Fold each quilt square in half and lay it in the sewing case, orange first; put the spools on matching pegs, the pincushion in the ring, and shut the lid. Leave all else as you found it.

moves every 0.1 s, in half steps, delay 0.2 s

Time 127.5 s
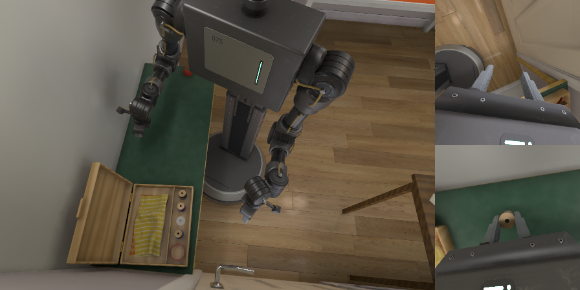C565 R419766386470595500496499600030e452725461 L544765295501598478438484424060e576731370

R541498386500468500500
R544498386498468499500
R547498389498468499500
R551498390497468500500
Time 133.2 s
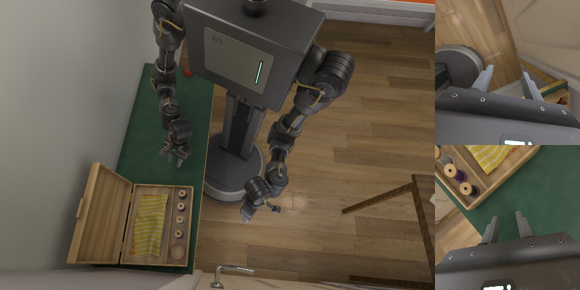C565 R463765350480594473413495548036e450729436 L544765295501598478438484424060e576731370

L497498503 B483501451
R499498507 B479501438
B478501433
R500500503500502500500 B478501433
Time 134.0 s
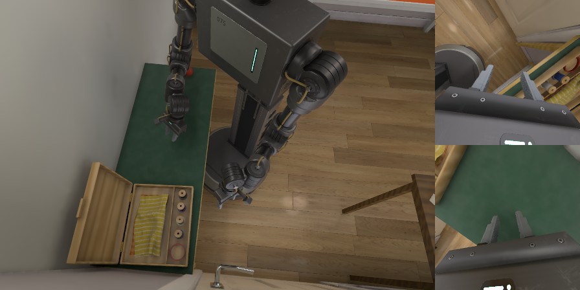C565 R456765385473594480430495572036e467729471 L518765309495598479419484444060e570731371

hold
R499502494500498500500 L501502496
hold
hold
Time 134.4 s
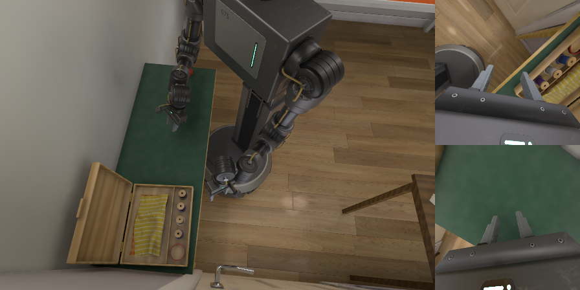C565 R456765396472594482437495577036e474729480 L511765315493598479414484451060e568731372

hold
hold
hold
hold
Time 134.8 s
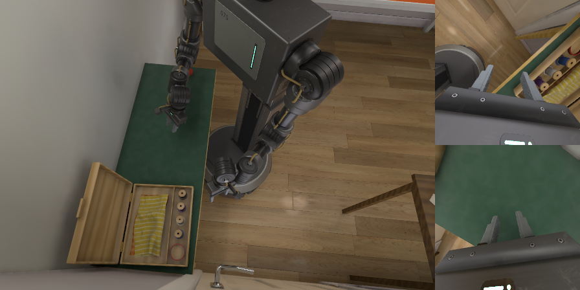C565 R456765395472594482436495576036e474729480 L512765314493598479414484451060e568731372

R498502522500502500535
R498502547498504499500
R497504580497508500500
R496506600497510500500
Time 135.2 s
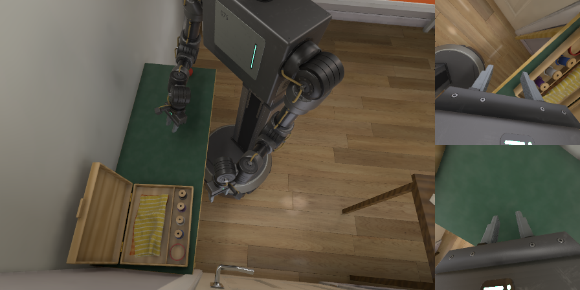C565 R456765396472594482436495577036e474729481 L512765314493598480414484451060e568731372

R496508613500510500500
R499508615501510498500
R503508616501512498500
R506508619503514500500
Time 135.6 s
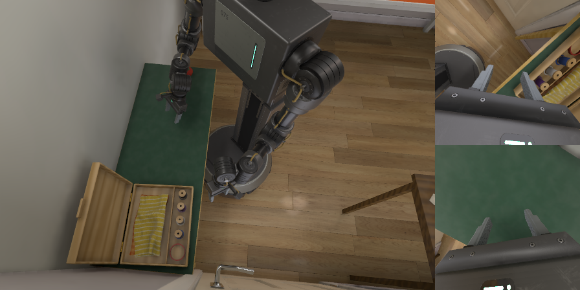C565 R455766414471594483441497580071e474724500 L512765314493598480414484451060e568731372

R511510620505514497500
R512510618507514495500
R518512620508516491500e496424587
R519512619508516491500
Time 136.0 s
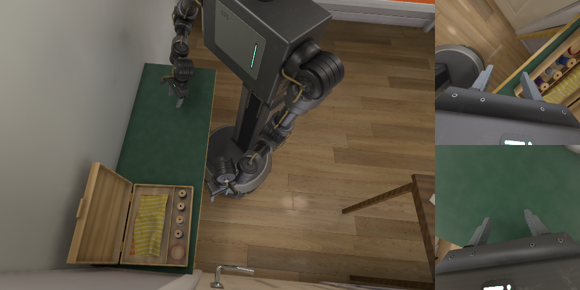C565 R456768438471595487448496585071e469711522 L512765314493598480414484451060e568731372

R523514617507514488500e462404569
R522512616507514488500e407388548
R519512619507516485500
R520512617505516484500
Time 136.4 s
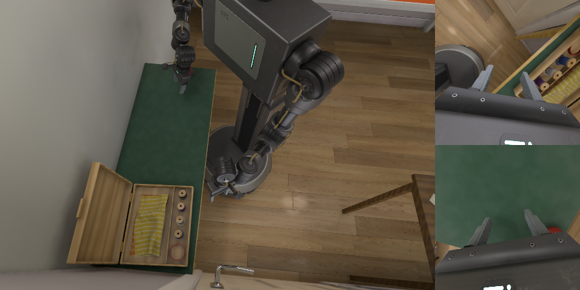C565 R460770461476597494457495590071e465694538 L512765314493598480414484451060e568731372

R529512614501516483500
R529510604498514483500
R524508581499512486500
R513506554498508490500
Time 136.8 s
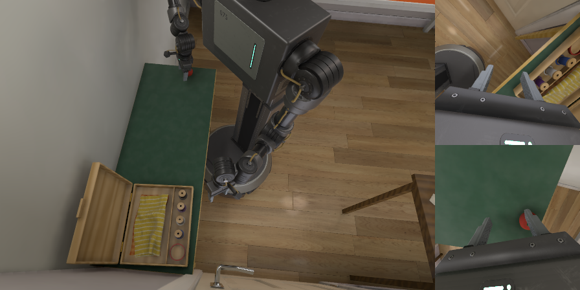C565 R464773484487599499466496594071e451673545 L511765314493598480414484451060e568731372

R506504528499504494500
hold
hold
hold
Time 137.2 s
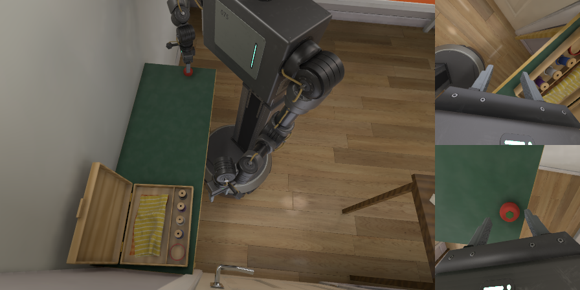C565 R467774497494600498472500596071e447663546 L512765314493598479414484451060e568731372

hold
R503504500501504496500
R506508499502508491500
R506512502503512484500
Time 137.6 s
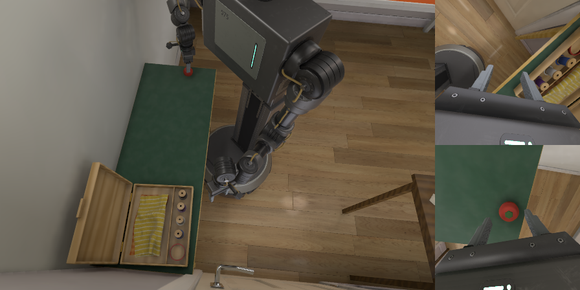C565 R467774497494600498472500596071e447663546 L512765314493598479414484451060e568731372

R507514504504514483500
R506514505505512484500
R506516502503510487500
R503524503
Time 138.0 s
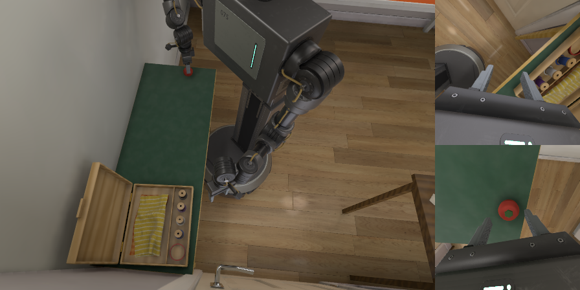C565 R469776497503600500479500598071e444664544 L512765314493598479414484451060e568731372

R502534501
R502538501
R500534500
R500520500
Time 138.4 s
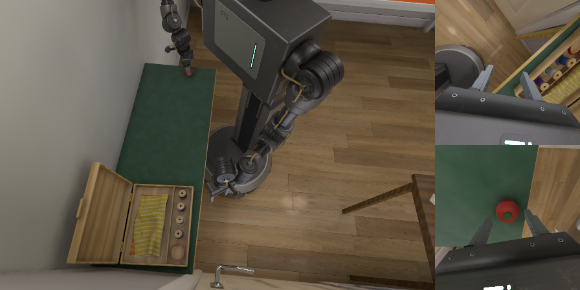C565 R469781498508600501484500599071e445668543 L512765314493598480414484451060e568731372

hold
R500500500
R500500500500500500470
hold
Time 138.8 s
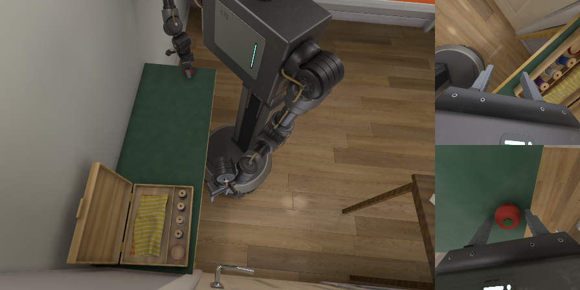C565 R469786498508600501484500599071e447672543 L512765314493598480414484451060e568731372

hold
hold
hold
hold
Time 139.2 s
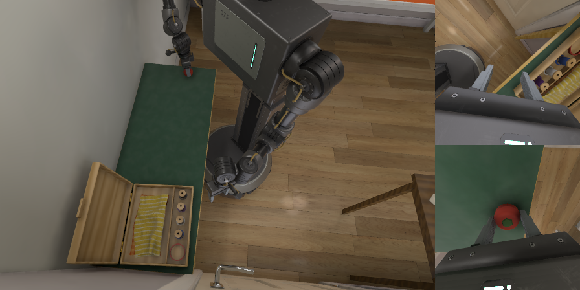C565 R469786498508600501484500599052e447672543 L512765314493598479414484451060e568731372

R500496500
R500478500
R500456500500500500493
R498434496
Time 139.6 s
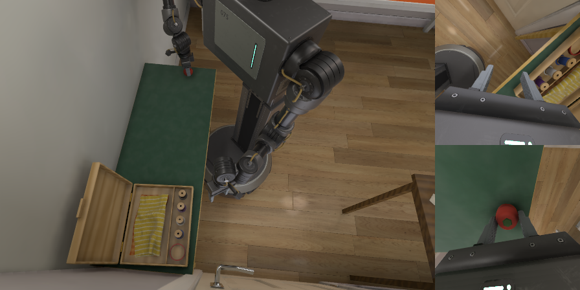C565 R469784498508600501484500599045e447671543 L512765314493598479414484451060e568731372

R494422488
R481436469499506507500
R466462447496510515500
R452482420491514521500
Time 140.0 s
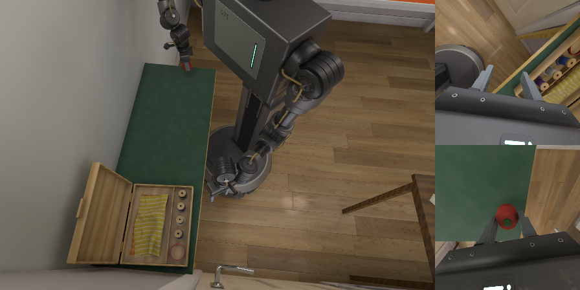C565 R468772496508600501484500599044e441663543 L512765314493598479414484451060e568731372

R443492402488516524500
R442494394487518525500
R442494391484518526500
R446494389481516523500
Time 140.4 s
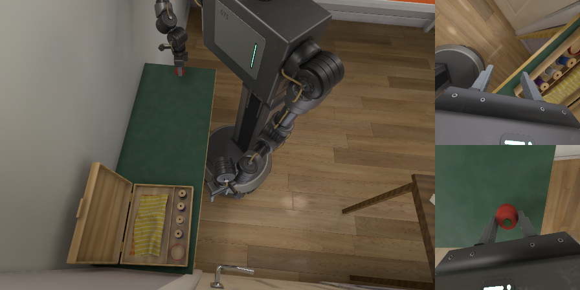C565 R459768480493600495494505600043e441667541 L512765314493598479414484451060e568731372

R450492387479514522500
R455492384479514519500
R460492385479514516500
R465492384481512513500
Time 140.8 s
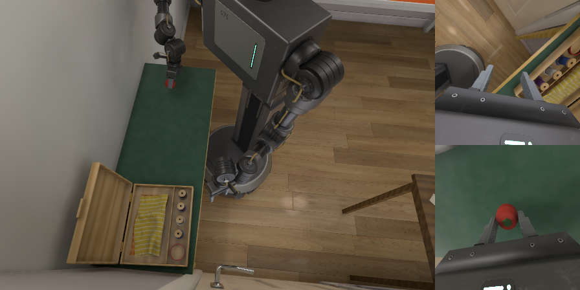C565 R448767458477596484503517599043e445683535 L512765314493598479414484451060e568731372

R471492384481512510500
R476492380484512507500
R481494381486512504500
R488492382490510502500e536588393
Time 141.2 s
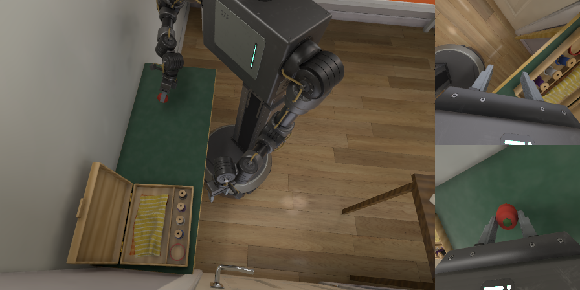C565 R442766435467591475510530595043e452700525 L512765314493598479414484451060e568731372

R494494384493510502500e532578382
R500494389497512500500e529568379
R504498400501512498500e521550388
R506496420501510498500e509530410
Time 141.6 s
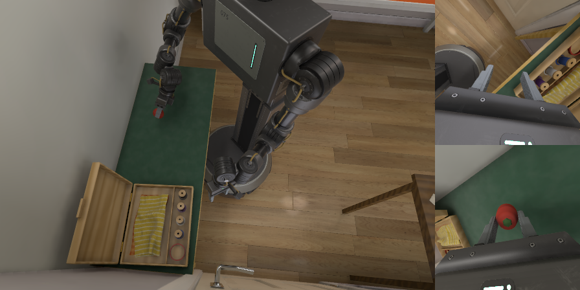C565 R439765411463589472516536592043e458717505 L512765314493598479414484451060e568731372

R504498444e498516436
R502498473500502500500e495506468
Re499502489
hold
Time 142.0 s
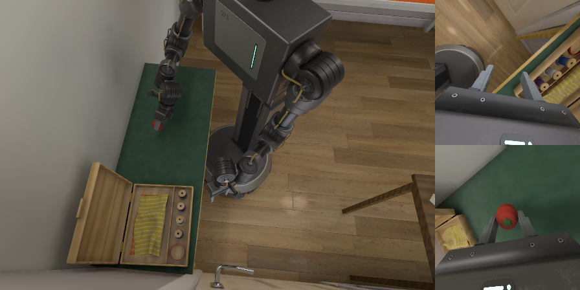C565 R440764396462589475522535591043e461724486 L512765314493598480414484451060e568731372

hold
hold
B501500503
B503500511
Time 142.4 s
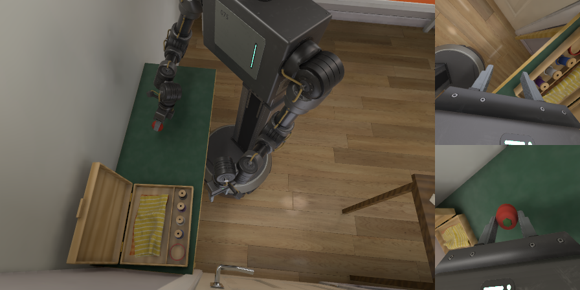C565 R440764396462589475522535591043e461724485 L512765314493598479414484451060e568731372

B506500524
R500500497 B509500537
L503502497 B512501548
B515501557
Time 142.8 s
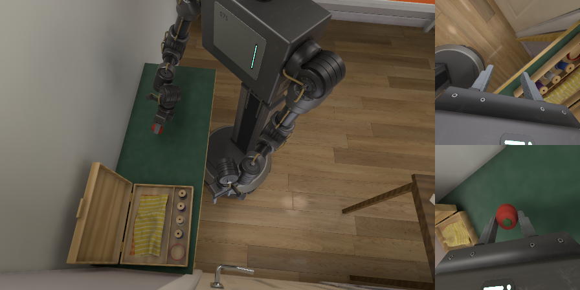C565 R440764391464589473518535592043e458724482 L516765312494598479417484447060e569731372

B517501564
R501500498 B518501570
B519501576
B520502580
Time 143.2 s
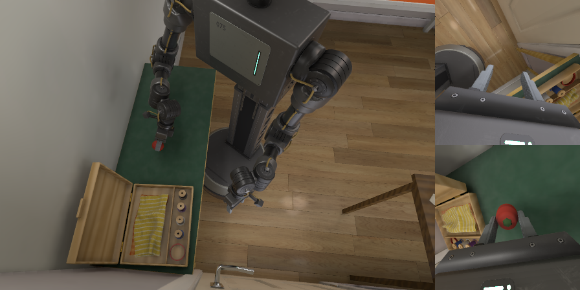C565 R444764367469589467502535594043e447724462 L532765303498598478427484434060e574731372

L503500500 B521502580
B521502578
B519501572
B517501567
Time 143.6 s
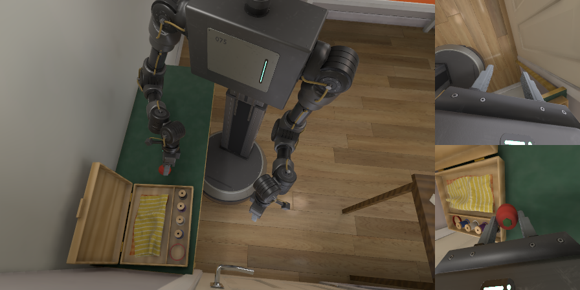C565 R455764339477589461480535591043e436724432 L556765297503598479444484418060e580731374

L499498502 B516501561
B514501552
B511501540
B508501529
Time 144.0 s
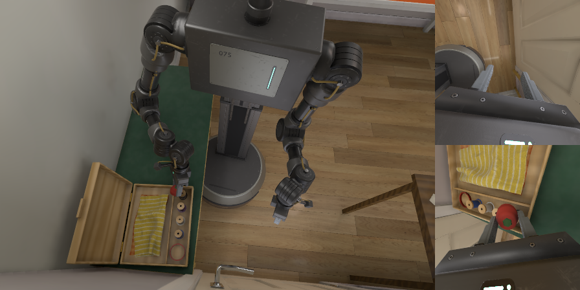C565 R470764317485589457462535586043e433724403 L576765296507598480461484409060e585731376

L499498502 B504501516
R496498505 L496498502
hold
hold
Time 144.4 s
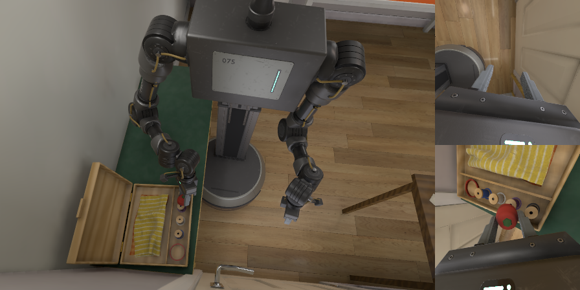C565 R476765310489589456456535583043e433724390 L584765296508598480468484406060e588731377

hold
hold
hold
hold
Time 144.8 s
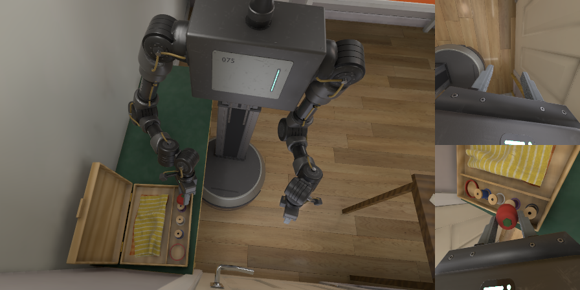C565 R476764310489589456456535583043e433724391 L584765296508598480468484407060e588731377

R498500480503506497500 B500500500
R497502459507514495500
R499502448508518494500
R498500442509520495500
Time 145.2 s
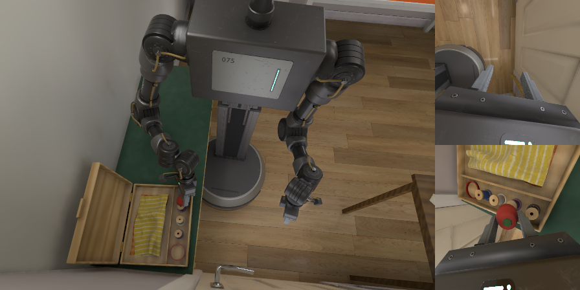C565 R475764308489590457459535584043e435725391 L584765296509598480468484407060e588731377

R496502432512522492500
R494504425514526489500
R493504420519528487500
R493504420520530485500
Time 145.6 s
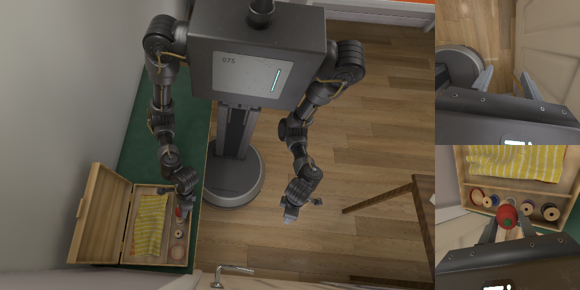C565 R475765296489594466473530592043e452729385 L584765296508598480468484407060e588731377

R494504422521530484500
R491502426521532484500
R491502428520532482500
R493502430517530483500
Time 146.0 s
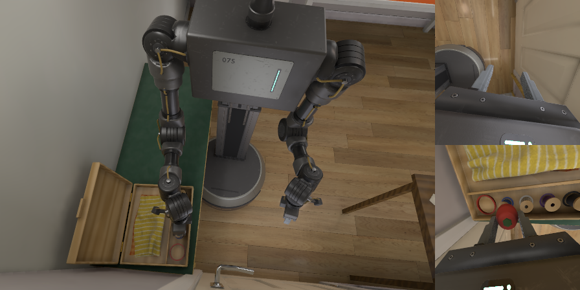C565 R473767280494598482495517598043e465726367 L584765296508598480468484407060e588731377

R492502434514528483500
R494504441513526485500
R495510455509520486500
R498518470505514491500
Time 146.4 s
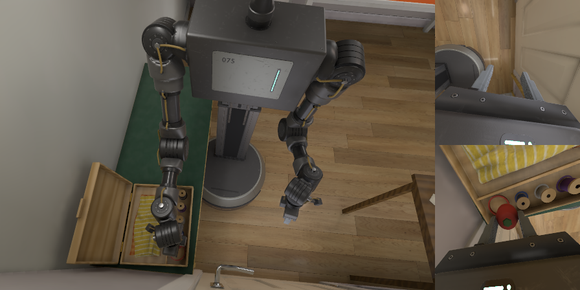C565 R472767265505600496519503598043e469714344 L584765296508598480468484407060e588731377

R499530486
R497534495
R498524499
hold
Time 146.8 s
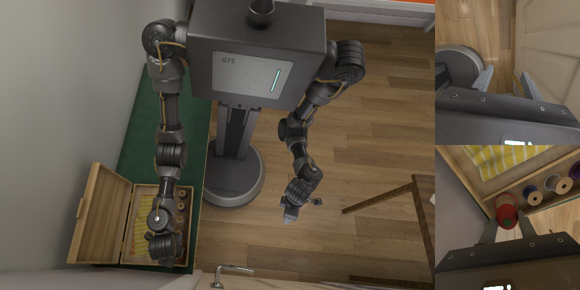C565 R472772261509600498525500597043e469711339 L584765296508598480468484407060e588731377

R500502500
hold
hold
R500510500
R498524499
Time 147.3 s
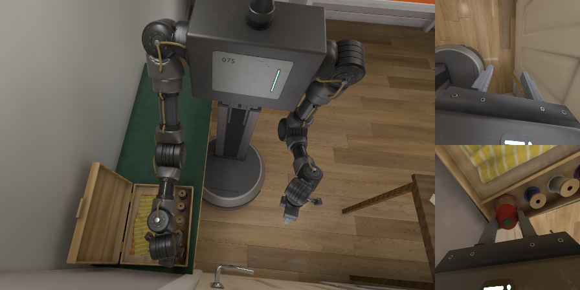C565 R471774261508600497525500597043e468710339 L584765296508598480468484407060e588731377

R498530499
R498530499
R499530502e488492490
R499530502500500500515e488492490
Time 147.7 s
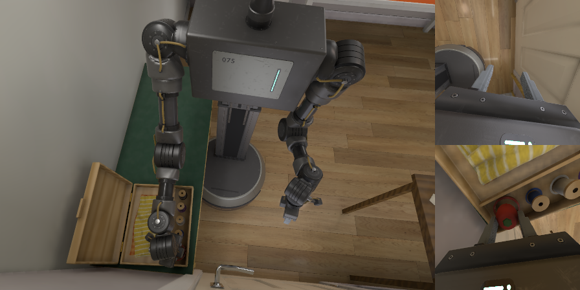C565 R471778260508600498525500597043e467710338 L584765296508598480468484407060e588731377

R499518502
hold
hold
hold
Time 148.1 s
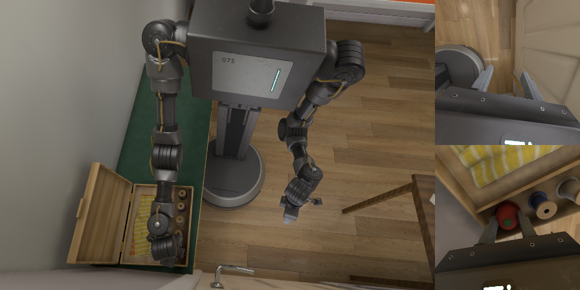C565 R471783260508600498525500597044e465708336 L584765296508598480468484407060e588731377

R500500500
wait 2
R500480500
R500460500
R500442503
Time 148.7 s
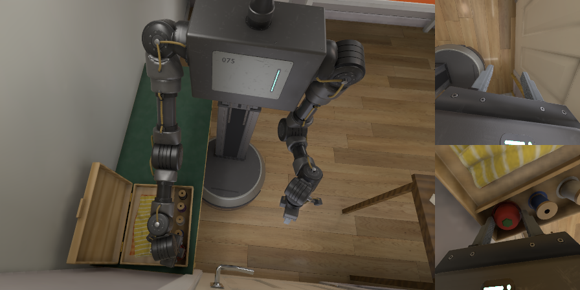C565 R471783260508600498525500597058e465708336 L584765296508598480468484407060e588731377

R499436507
R498448519499492504500
R495464532496484507500
R492480551494476511500
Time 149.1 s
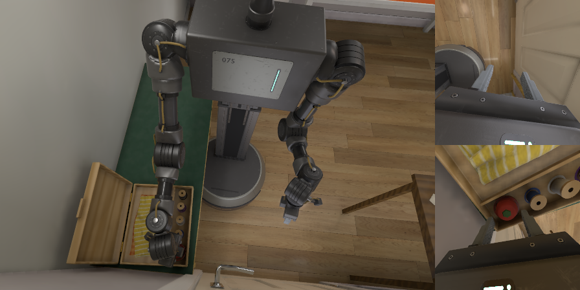C565 R471773261508600497525500597058e467711339 L584765296508598480468484407060e588731377

R491484565493472512500
R491486578490470512500
R490486585490468512500
R489488589490466512500
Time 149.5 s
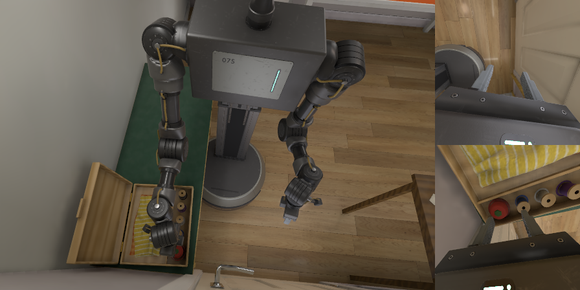C565 R470768270503600494511506599058e469718349 L584765296508598480468484407060e588731377

R489488592490466512500
R490488588488470511500
R492488579490474510500e521520585
R494490565492478506500e522512567
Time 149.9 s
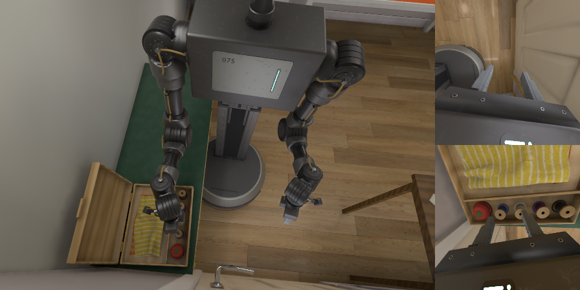C565 R468765287496599486488513598058e471727369 L584765296508598480468484407060e588731377

R497494552495482506500e520508555
R499496543496484505500e515508548
R498496537497488503500e514504540
R498496524499492502500e510502526
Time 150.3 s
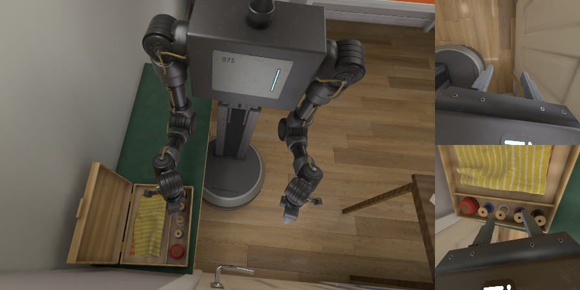C565 R466762301494598479471519594058e475730384 L584765296508598480468484407060e588731377

Re504500508
R500500500500500500500
hold
hold
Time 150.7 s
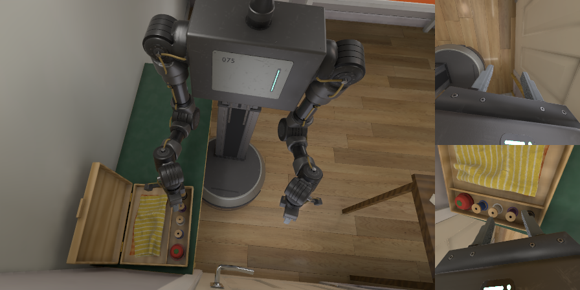C565 R466762306493597477465519592058e477730389 L584765296508598480468484407060e588731377

B499500496
B496500485
B491500469
R497500503 B486501454
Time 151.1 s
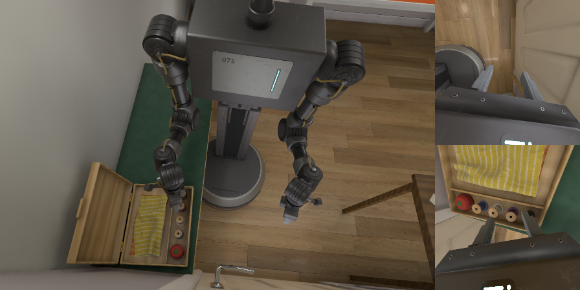C565 R466762306493597477466520592058e477730389 L583765296508598480468484407060e588731377

L496498502 B483501442
R498500506 B481501434
B480501431
B480501431
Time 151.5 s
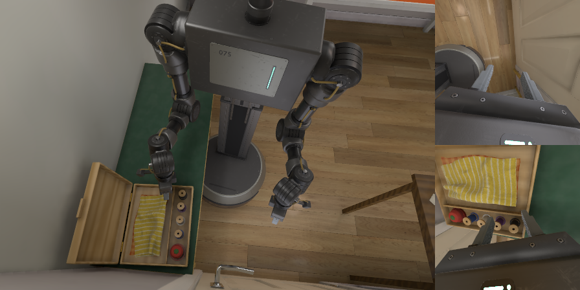C565 R454762321491597478478519596058e476730402 L570765296506598479456484412060e585731375

B481501436
B484501444
B487501456
B491500471
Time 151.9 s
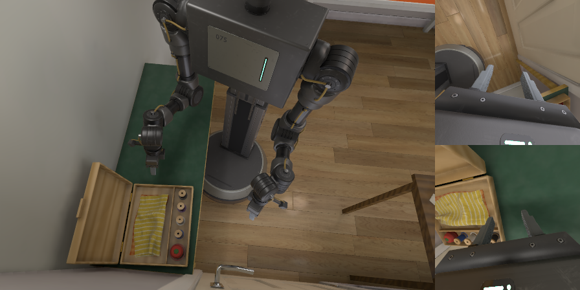C565 R441762347486597480498520598058e479730422 L549765299502598478439484422060e580731374

R501500496 L501500498 B496500488
R502500494 L504502498
B500500499
B499500496
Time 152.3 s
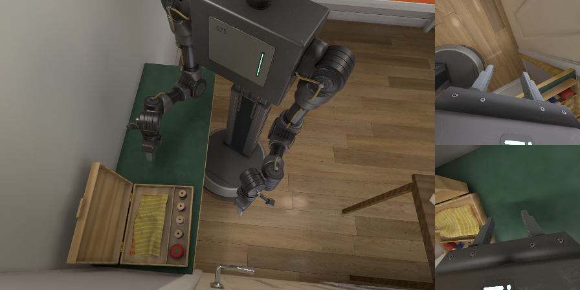C565 R437762361485597481507520598058e482730432 L540765303500598478432484428060e577731374

B499500494
B498500493
B498500492
B497500490
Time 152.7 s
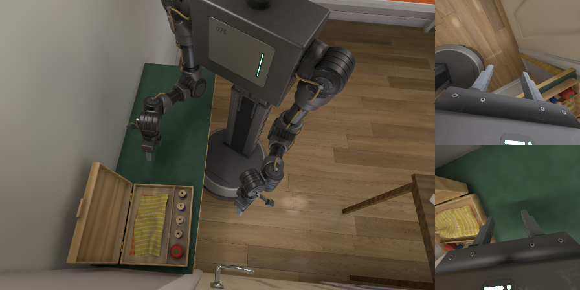C565 R436762361484597482508520598058e482730433 L539765303499598478431484429060e577731374

B497500489
B496500488
B496500487
B496500486
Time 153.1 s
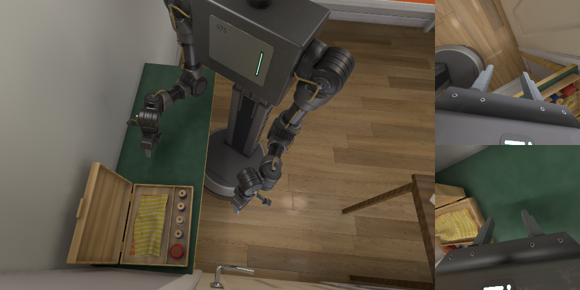C565 R435762365484597482511519598058e482730435 L536765304499598479430484431060e576731374

B496500485
B496500484
B495500483
B495500483
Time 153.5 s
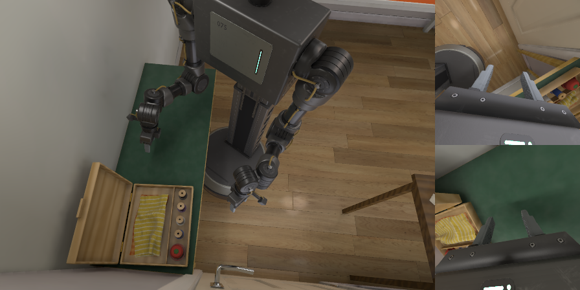C565 R434762371483597483515520597058e484730439 L532765305498598479427484434060e575731374

B495500483
L500498500 B495500483
B495500482
B495500482
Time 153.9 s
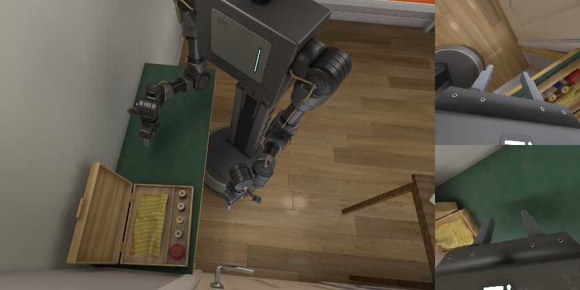C565 R433762378482597484520520596058e486730443 L527765308497598479424484438060e574731374

B495500482
B495500483
B495500483
B495500483
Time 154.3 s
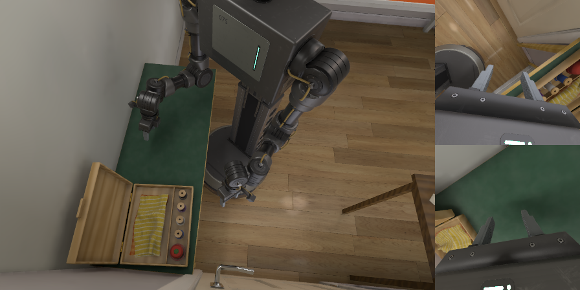C565 R432762386481597485525520595058e488730448 L522765310496598479420484442060e572731374

B495500484
B495500485
B496500486
B496500487
